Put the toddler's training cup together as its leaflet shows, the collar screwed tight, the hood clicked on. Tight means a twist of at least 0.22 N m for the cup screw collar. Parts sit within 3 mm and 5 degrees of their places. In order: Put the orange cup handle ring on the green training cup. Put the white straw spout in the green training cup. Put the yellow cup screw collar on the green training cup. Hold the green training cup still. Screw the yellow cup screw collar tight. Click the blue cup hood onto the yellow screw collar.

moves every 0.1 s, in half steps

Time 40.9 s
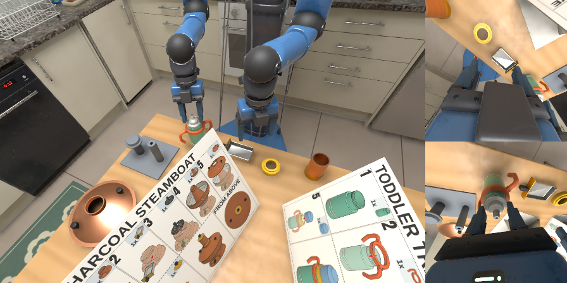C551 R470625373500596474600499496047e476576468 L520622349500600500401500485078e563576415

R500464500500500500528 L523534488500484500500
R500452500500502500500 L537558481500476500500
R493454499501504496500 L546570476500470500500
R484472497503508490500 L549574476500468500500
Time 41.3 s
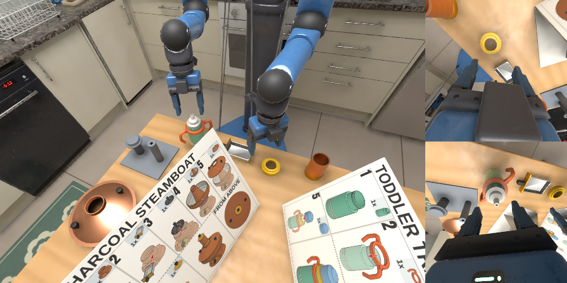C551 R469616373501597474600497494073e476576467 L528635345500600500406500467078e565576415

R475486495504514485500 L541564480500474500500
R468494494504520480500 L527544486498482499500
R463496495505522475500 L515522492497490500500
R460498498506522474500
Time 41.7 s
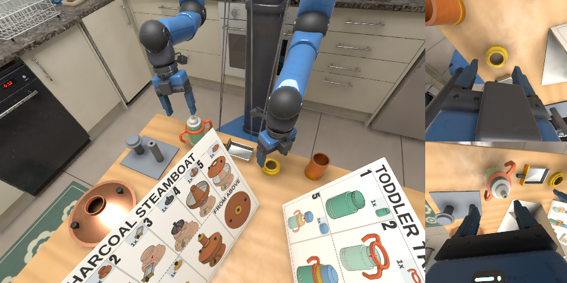C551 R462615372514596477596481479075e473575462 L534643342500600500410500456078e566576415

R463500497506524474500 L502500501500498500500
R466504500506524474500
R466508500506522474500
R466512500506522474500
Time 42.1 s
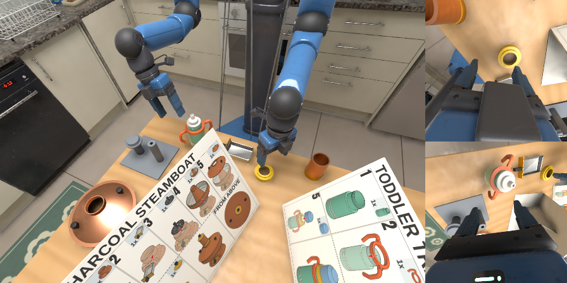C551 R454616372529593478585464461075e469574458 L534643342500600500411500455078e566576415

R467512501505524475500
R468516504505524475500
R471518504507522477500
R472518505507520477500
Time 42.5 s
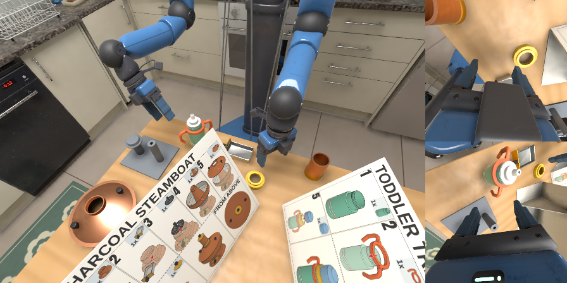C551 R447620372542587476569452446075e464573455 L534643342500600500411500455078e566576415

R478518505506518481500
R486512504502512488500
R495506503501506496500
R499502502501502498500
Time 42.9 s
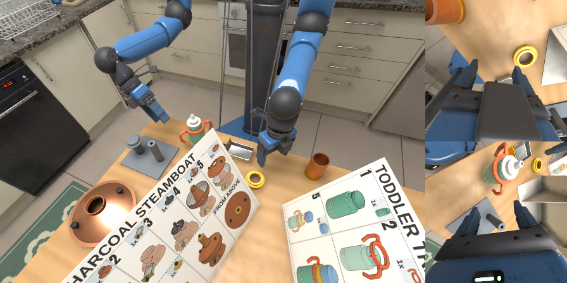C551 R444622373547584474560448440075e461572455 L533643342500600500411500455078e566576415

hold
hold
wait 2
R500500500500504497500 L497496497500504500500
R500500500501508493500 L492494494500510500500
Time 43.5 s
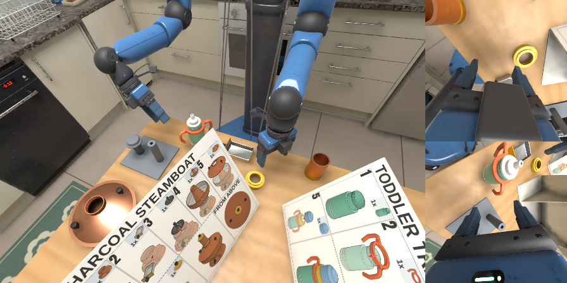C551 R444622373548584474559447439075e461572455 L533643342500600500410500456078e566576415

R503498500503512484500 L486488488500518500500
R504496498505518478500 L482484484500526500500
R503496497505522475500 L477480481500532500500
R503496497506524474500 L476478479500534500500
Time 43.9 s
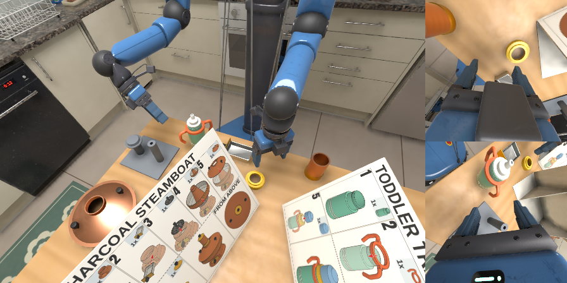C551 R445622373556577470542442430075e459572455 L529640339500600500404500474078e564575411

R504496498506524474500 L474478478500534500500
R503496497506524474500 L476478479500534500500
R501496498506524474500 L476478479500534500500
R501494498504522477500 L476478479500534500500
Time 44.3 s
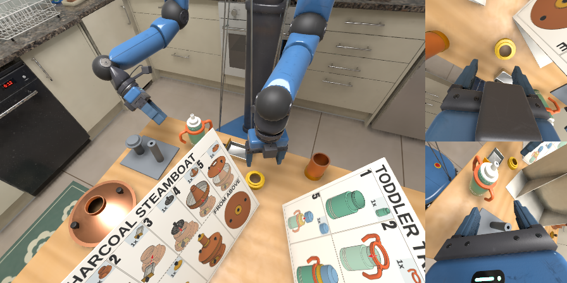C551 R445621372564567462516440422075e458572456 L524635334500600500400500500078e560574405

R501496498503514484500 L477478481500532500500
R501498498502508491500 L479482482500528500500
R500500500501504496500 L485488487500520500500
L491492492500512500500
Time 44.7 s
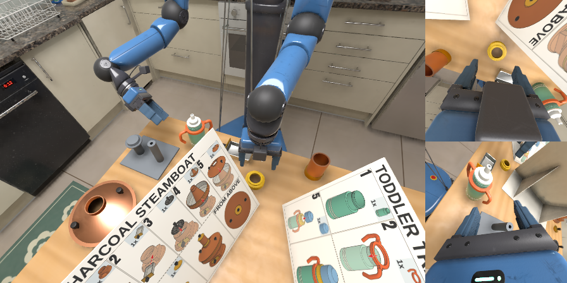C551 R446621372567562458505440420075e458572456 L519631330500600500402500521078e557572400

L497494497500506500500
hold
hold
L500500500
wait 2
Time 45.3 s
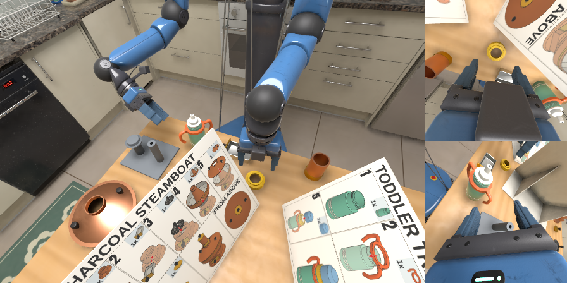C551 R446621372567562458505440420075e458572456 L519631330500600500403500523078e557572400

hold
L500514500
L500532500
L500558500
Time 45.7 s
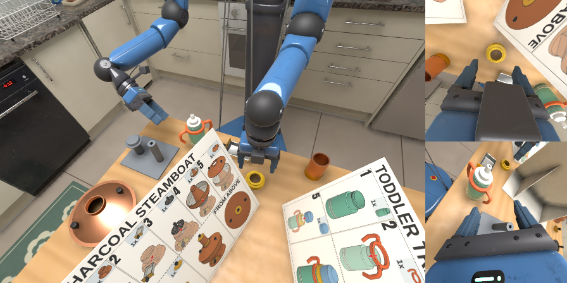C551 R446621372567562458505440420075e458572456 L519636330500600500403500523078e557571400

L500578500
L500586500
L500580500
L500556500
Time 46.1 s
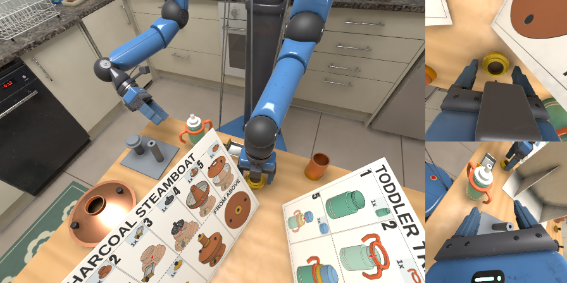C551 R446621372567562458505440420075e458572456 L519654330500600501403500523078e555570396

L502532501
R502498501 L502514501
hold
hold
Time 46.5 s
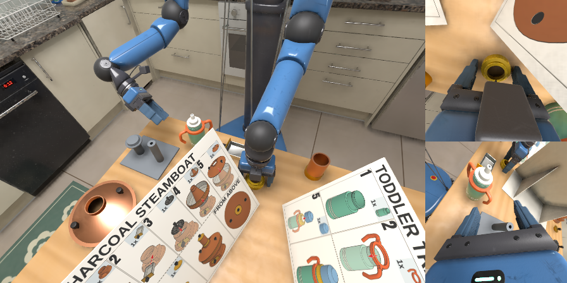C551 R446621372567562458505440420075e458572456 L519657330500600500403500523078e554570395

R500500500 L500500500500500500460
L500500500500500500460
L500498500500500500460
L500498500500500500460
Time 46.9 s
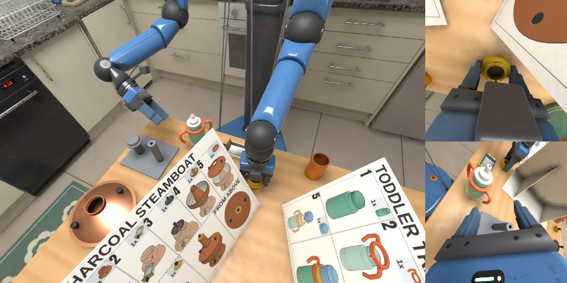C551 R446621372567562458505440420075e458572456 L519657330500600500403500523062e555570395

L500500500500500500460
L500500500500500500490
L500500500500500500490
L500500500500500500490
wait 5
R503502503501504496500 L500486500
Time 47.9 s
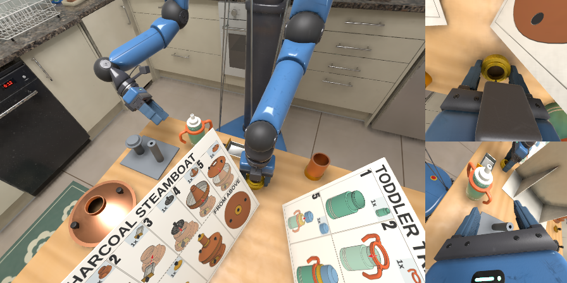C551 R446621372567561458504440420075e458572456 L519656330500600500403500523061e554569395

R506504505501508493500 L499470502
R511508509503512487500 L495452509500496500500
R515510510504516480500 L492440519500490500500
R518514513504520477500 L483438535500480500500
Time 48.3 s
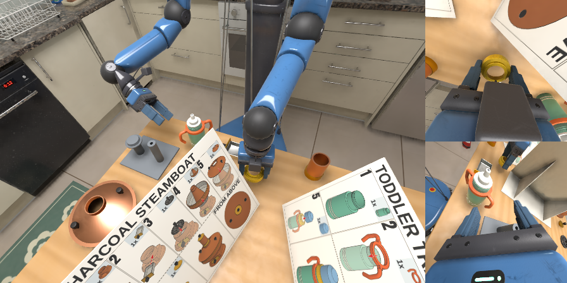C551 R448623374569554452489443419075e460573459 L517645332500600499402500518061e556571400

R518516516505524475500 L473440550500472500500
R518516516506524474500 L462438560500466500500
R518516516506522474500 L454438563503464500500
R520518514505524475500 L448440561503462500500
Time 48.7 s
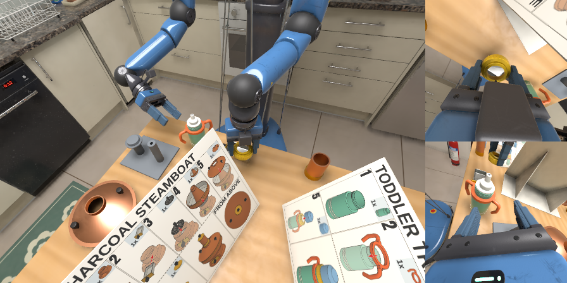C551 R452627377569543442464452420075e464575465 L508631345500600500400500492061e558574408

R520518514505524475500 L444444560502462501500
R517518514506524474500 L438450558502462501500
R517516514506522474500 L433454554501462498500
R517518514505522475500 L428456551500462500500
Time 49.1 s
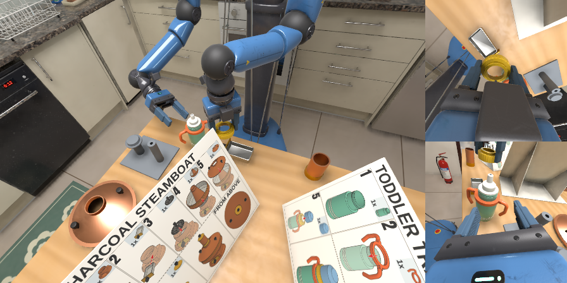C551 R456631380565533432442465427075e468576470 L494620357501600499407500464061e554574410

R517520514505524475500 L425460549502464501500
R517518514505524475500 L424466543502466501500
R517518514506524474500 L428472539502468501500
R517520514506524474500 L446482530500476500500
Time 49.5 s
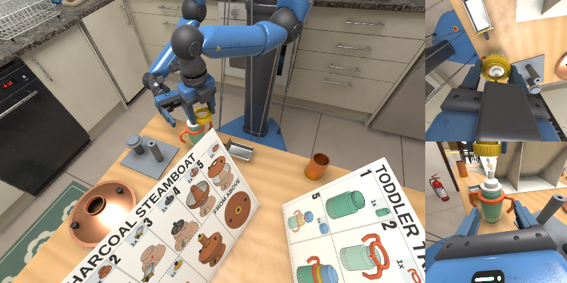C551 R460635383557524422424482438075e474577475 L478614366500600500419500442061e545571409

R515520513505522475500 L465490517500486500500
R515518513504520477500 L484494507502494501500
R514516512504520480500 L496498502502498501500
R511512509503514484500
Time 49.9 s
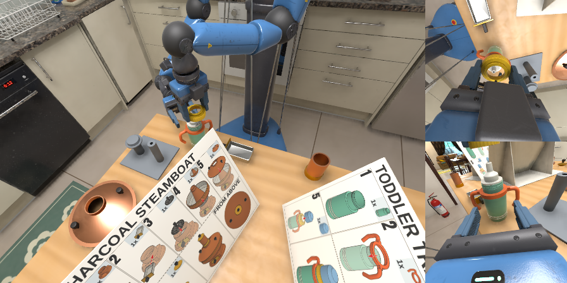C551 R463639386548518414413497451075e478577479 L475613368500600500422500438061e542570409

R506506505502508491500
R503502503501504496500
hold
R500500500
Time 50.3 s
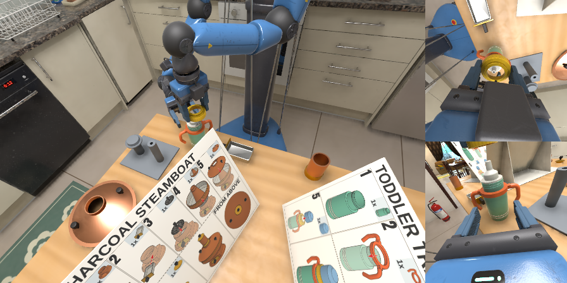C551 R464640386547517413412500453075e479577480 L475613368500600500422500438061e542570409

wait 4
L503498500
hold
hold
hold
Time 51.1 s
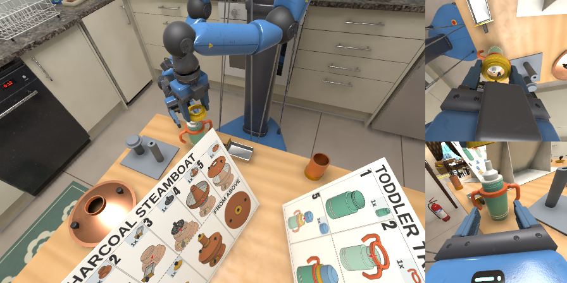C551 R464640386547517413412500453075e479577480 L476613368500600500422500438061e542570409

R506500492
R511502481
R517504467
R522506456
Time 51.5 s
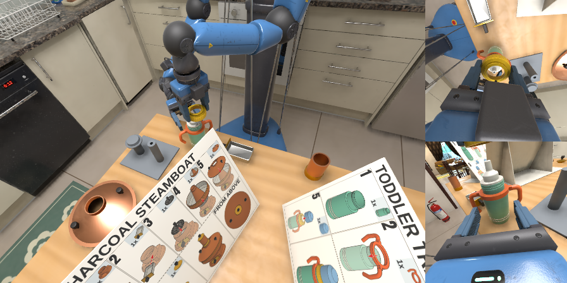C551 R466640382547517413412500453075e477577479 L476613368500600500422500438061e542570409

R526508451
R526510454 L499500502
R518506466 L494506508
R511504478502500501460 L489516517
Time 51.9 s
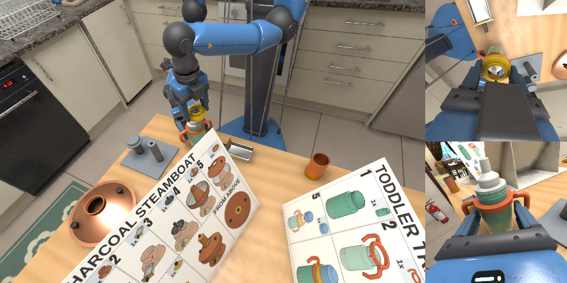C551 R471642372547517413412500453075e474577473 L475613369500600500422500438061e542570409

R505502491502500501460 L480528527
R501500498500498500460 L476538532
R500498503500500500460 L483546523
R500500500500500500490 L492548509
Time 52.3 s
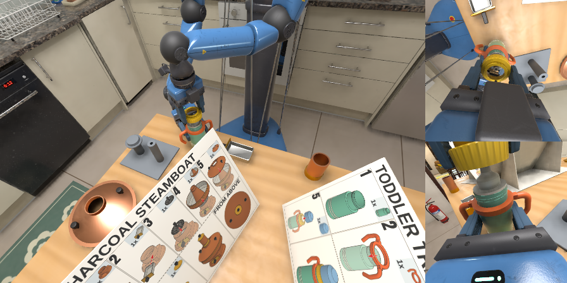C551 R472642371547518413412500452062e473577472 L471622374501600500422500438061e541570411

R500500500500500500490 L499538502
R500500500500500500490 L500524500
L502518501
L502514501
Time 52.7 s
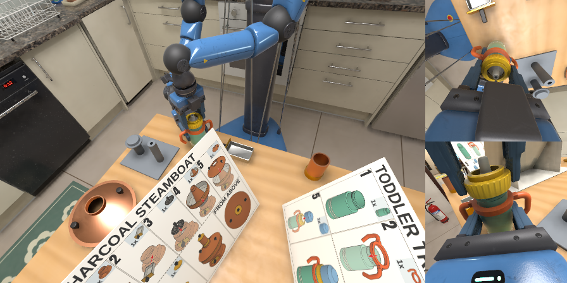C551 R472643371547518413412500452062e473577472 L470628374500600500422500438061e541570411

L500508500
hold
hold
L500502500500522500500
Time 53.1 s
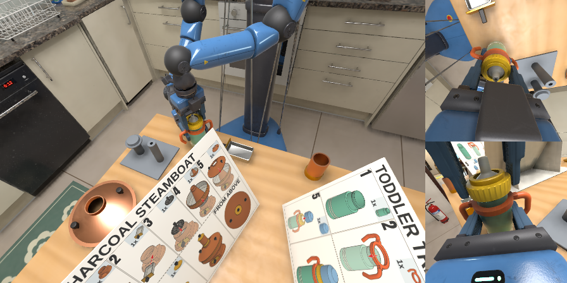C551 R472643371547518413412500452062e473577472 L470629374500600500420500440061e541570411

L500502500500550500500
L500502500500574500500
L500502500500592500500
L500502500499600502500
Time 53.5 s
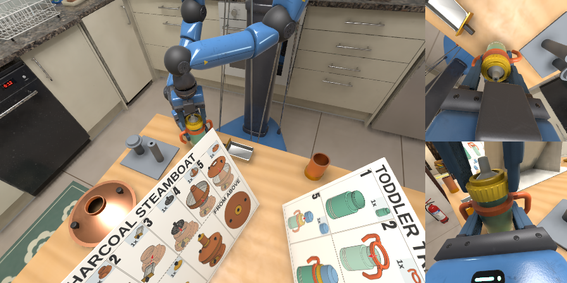C551 R472643371547518413412500452062e473577472 L470629374500600500400500495061e541570411

L500502500499602502500
L499502502500602500500
L499502502500602500500
L500502500502602501500
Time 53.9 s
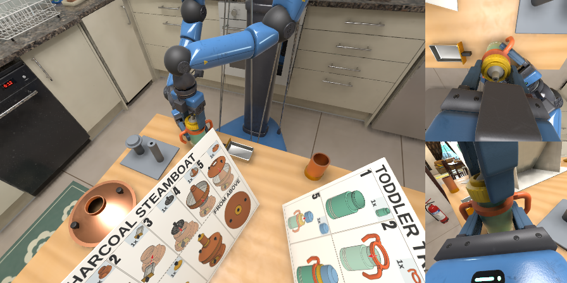C551 R472643371547518413412500452062e473577472 L470629374500600500425500566061e541570411

L500502500502602501500
L499502502502602501500
L499502502502602501500
L500502500502602501500
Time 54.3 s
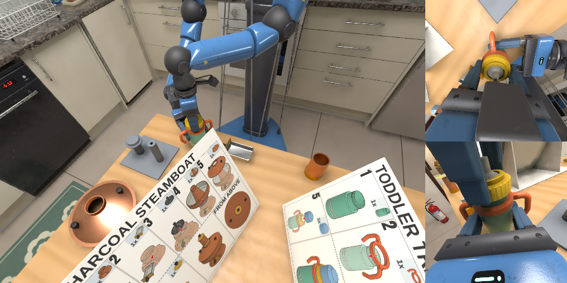C551 R472643371547518413412500452062e473577472 L470629374500600500492500600061e541570411

L502502501502602501500
L502502501500602500500
L500500500500600500500
L500500500500600500500
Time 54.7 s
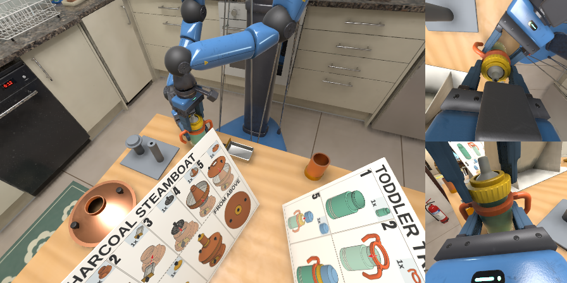C551 R472643371547518413412500452062e473577472 L470629374500600500564500577061e541570411

L500500500500600500500
L500500500500600500500
L500500500500600500500
L500498500500600500500
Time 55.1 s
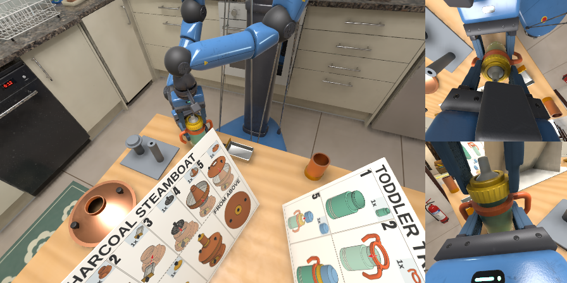C551 R472643371547518413412500452062e473577472 L470630374500600500599500511061e541570411

L500498500500602500500
L500498500500602500500
L500498500500598500500
L500496500500580500500
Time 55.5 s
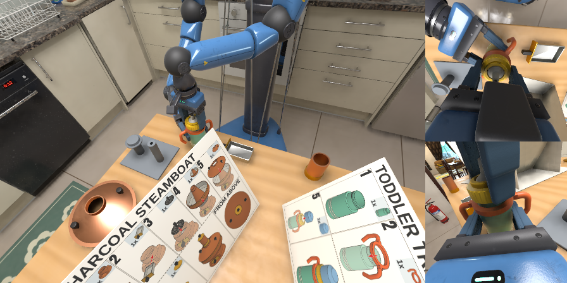C551 R472642371547518413412500452062e473577472 L470630374500600500580500440061e541570411

L500496500500560500510
R500500500 L500496500500532500509
L500496500500510500500
hold
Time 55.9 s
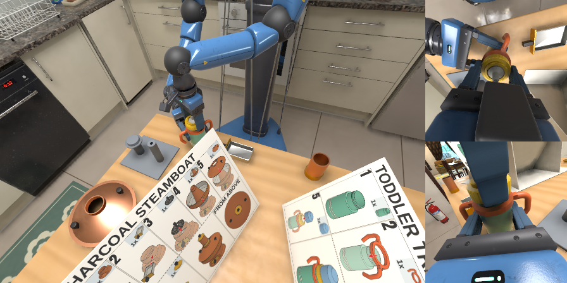C551 R472643371547518413412500452062e473577472 L470629374500600500566500425069e541570411

hold
L502500501
L502502501500496500500
L502502501500472500500
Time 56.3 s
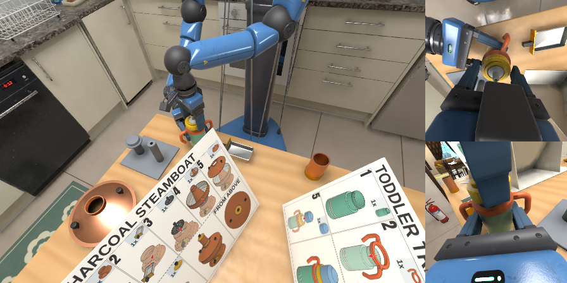C551 R472643371547518414412500452062e473577472 L470629374500600500569500428070e541570411

L500500500500446500500
L500500500500422500500
L500500500500404500500
L500500500500398500500
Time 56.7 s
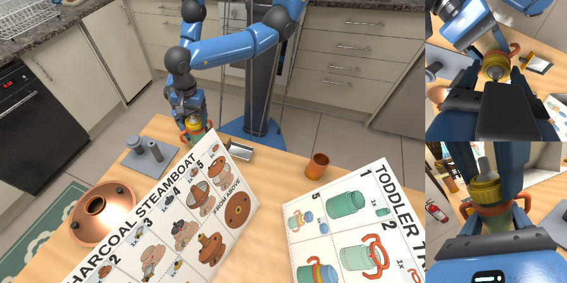C551 R472643371547518414412500452062e473577472 L470629374500600500599500483070e541570411

L500500500500396500500
L500498500500396500500
L500498500500396500500
L500500500500396500500
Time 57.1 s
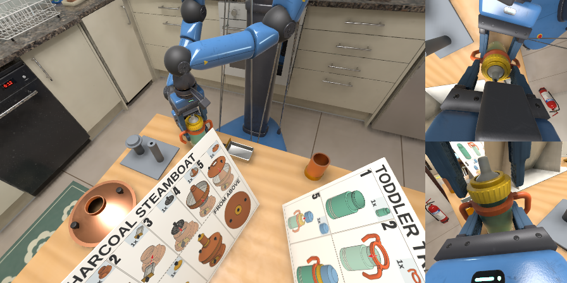C551 R472643371547518414412500452062e473577472 L470629374500600500581500559070e541570411

L502500501500396500500
L502500501500396500500
L499500502500396500500
L499500502500396500500
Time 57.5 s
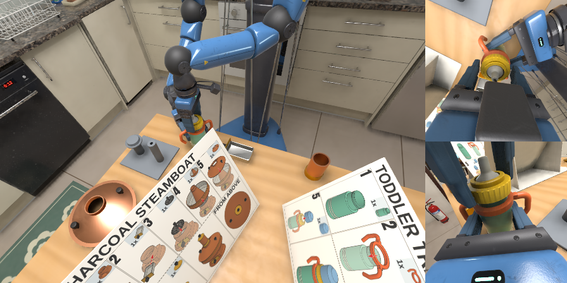C551 R472643371547518414412500452062e473577472 L470629374500600500514500599070e541570411

L500500500500396500500
L501500498502396501500
L500498500502396501500
L500498500501398498500
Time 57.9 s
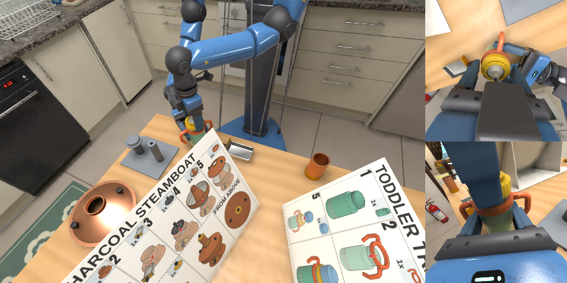C551 R472643371547518414412500452062e473577472 L470629374499600500439499579070e542570411

L500500500501398498500
L500500500500396500500
L500500500500396500500
L500500500500396500500
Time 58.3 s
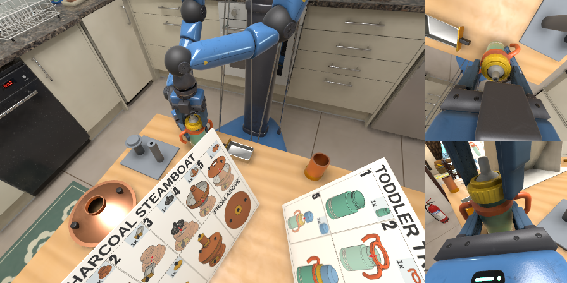C551 R472643371547518414412500452062e473577472 L470629374500600500401500512070e541570411

L500500500500396500500
L502498501500396500500
L502498501500396500500
L500500500500396500500
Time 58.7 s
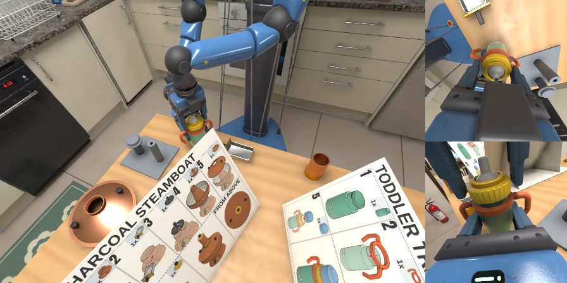C551 R472643371547518414412500452062e473577472 L471629374500600500422500437070e542570411

L500500500500400500500
L500500500500414500500
L500500500500432500500
L500500500500462500500
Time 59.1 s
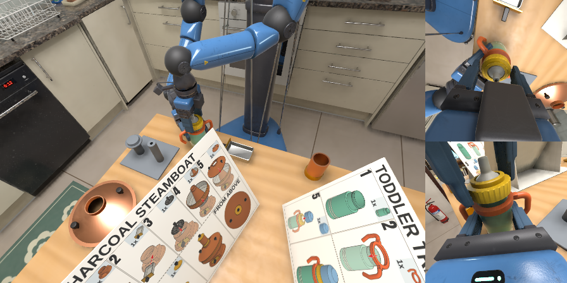C551 R472643371547518414412500452062e473577472 L470629374500600500470500405070e541570411

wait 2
L500498500500500500460
L500498500500500500460
L500500500500500500460
hold
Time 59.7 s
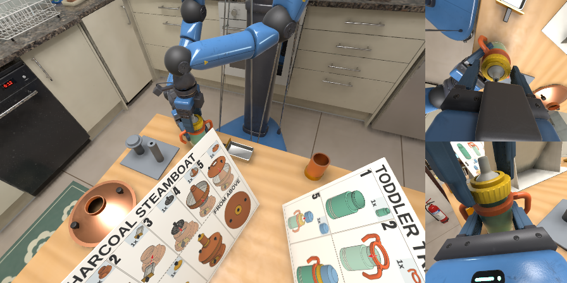C551 R472643371547518414412500452062e473577472 L470629374500600500472500404068e541570411

L500500500500500500460
L500498500500500500490
L500498500500500500490
L500498500500500500490
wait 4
L502500501500524500500
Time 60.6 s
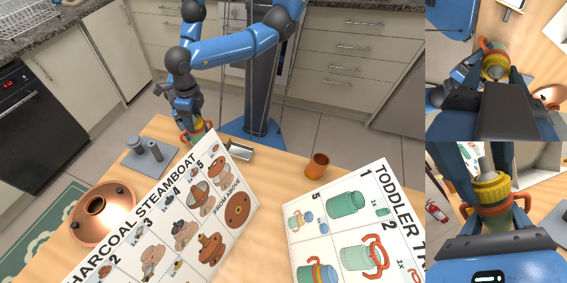C551 R472642371547518414412500452062e473577472 L470629374500600500472500404061e541570411

L502500501500550500500
L502500501500576500500
L500500500500596500500
L500500500500602500500
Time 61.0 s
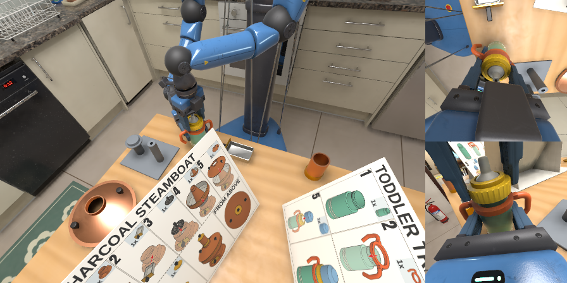C551 R472643371547518413412500452062e473577472 L470629374500600500426500433061e541570411

L500500500500604500500
L500500500500606500500
L500500500500606500500
L500498500500604500500
